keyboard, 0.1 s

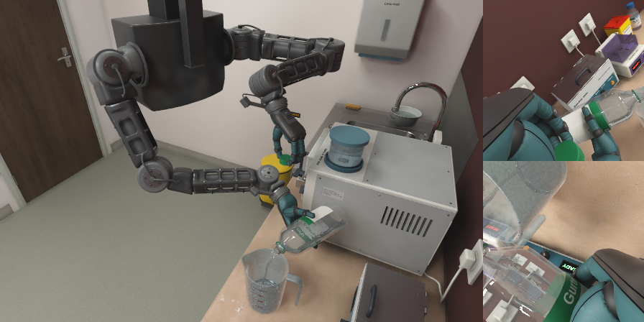R 202 631 596, 55 -34 -76, 19 94 -28, 74, tips 15 3 126, 20 96 127, 4 90 125, -13 90 122. L 130 479 727, 0 100 0, -69 0 72, 27, tips 15 -26 124, 24 -69 125, 7 -68 124, -10 -43 56. Base. Camera 826, 0 56 83, 100 -1 0

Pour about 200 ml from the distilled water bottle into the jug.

R> r1 w1 x15 L> x15
